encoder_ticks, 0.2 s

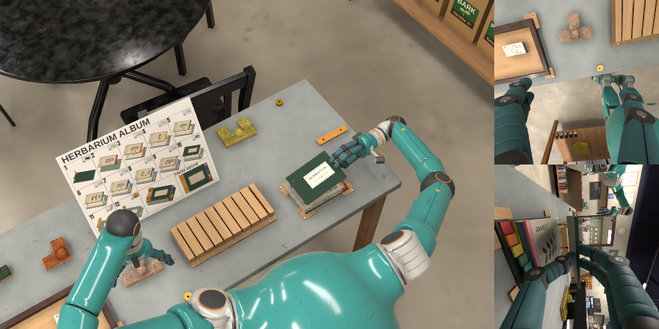R joints 61 61 -39 53 -24 103 75, 492 -271 89, -25 97 -6, -2 6 100, 0, tips 0 -7 145, 12 9 147, -12 9 147. L joints 90 130 -45 136 -53 92 -53, 271 365 243, -1 1 -100, 0 -100 -1, 126, tips 0 75 145, 12 -74 147, -12 -74 147. Torso joints 411. Base. Camera -402 269 1620, 53 -15 -83, -32 -95 -3
2736,2742,1600,2656,1774,3220,2901,0,0,-7,145,12,9,147,-12,9,147,3077,3527,1540,3599,1443,3096,1446,126,0,75,145,12,-74,147,-12,-74,147,411,0,0,2048

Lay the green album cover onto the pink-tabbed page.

2739,2738,1599,2651,1772,3221,2900,0,0,12,134,12,-8,139,-12,-8,139,3077,3527,1540,3599,1443,3096,1446,126,0,75,145,12,-74,147,-12,-74,147,411,0,0,2048
